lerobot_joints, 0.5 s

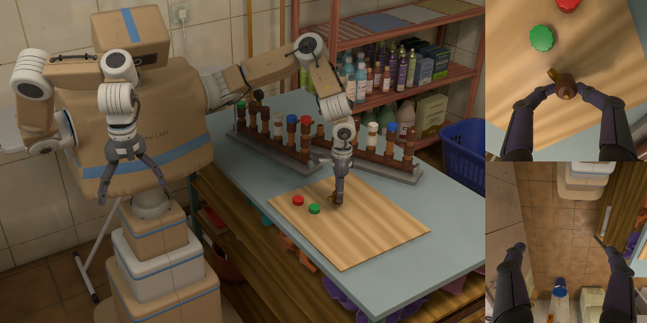R joints 149 3 -120 77 -84 60 61, 383 -143 1116, 0 0 -100, 0 100 0, 126, tips 0 -74 146, 0 74 147. L joints -42 129 16 98 -52 22 92, 369 491 848, 0 0 -100, -82 57 0, 26, tips 0 22 145, 0 -21 146. Torso joints 425. Base. Camera 1409 -399 1826, -75 40 -53, 49 87 -4
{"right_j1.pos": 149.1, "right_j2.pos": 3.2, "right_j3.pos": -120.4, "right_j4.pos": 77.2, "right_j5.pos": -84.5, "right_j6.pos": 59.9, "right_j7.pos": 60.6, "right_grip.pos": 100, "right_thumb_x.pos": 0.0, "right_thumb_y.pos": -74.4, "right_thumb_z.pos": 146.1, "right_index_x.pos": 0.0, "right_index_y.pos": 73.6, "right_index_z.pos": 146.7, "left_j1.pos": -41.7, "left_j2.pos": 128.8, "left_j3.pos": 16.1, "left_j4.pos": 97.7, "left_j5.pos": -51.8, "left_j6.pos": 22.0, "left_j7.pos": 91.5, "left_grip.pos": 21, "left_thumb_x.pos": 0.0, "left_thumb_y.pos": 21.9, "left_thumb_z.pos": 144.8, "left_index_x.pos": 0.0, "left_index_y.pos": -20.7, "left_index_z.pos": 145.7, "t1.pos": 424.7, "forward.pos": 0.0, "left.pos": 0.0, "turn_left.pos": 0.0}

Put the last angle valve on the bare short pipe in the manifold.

{"right_j1.pos": 149.1, "right_j2.pos": 3.2, "right_j3.pos": -120.5, "right_j4.pos": 77.1, "right_j5.pos": -84.4, "right_j6.pos": 59.9, "right_j7.pos": 60.6, "right_grip.pos": 100, "right_thumb_x.pos": 0.0, "right_thumb_y.pos": -74.4, "right_thumb_z.pos": 146.1, "right_index_x.pos": 0.0, "right_index_y.pos": 73.6, "right_index_z.pos": 146.8, "left_j1.pos": -19.5, "left_j2.pos": 126.4, "left_j3.pos": 1.1, "left_j4.pos": 101.9, "left_j5.pos": -58.3, "left_j6.pos": 27.2, "left_j7.pos": 55.7, "left_grip.pos": 9, "left_thumb_x.pos": 0.0, "left_thumb_y.pos": -19.7, "left_thumb_z.pos": 119.4, "left_index_x.pos": 0.0, "left_index_y.pos": 35.3, "left_index_z.pos": 100.7, "t1.pos": 424.7, "forward.pos": -0.1, "left.pos": 0.0, "turn_left.pos": 0.0}
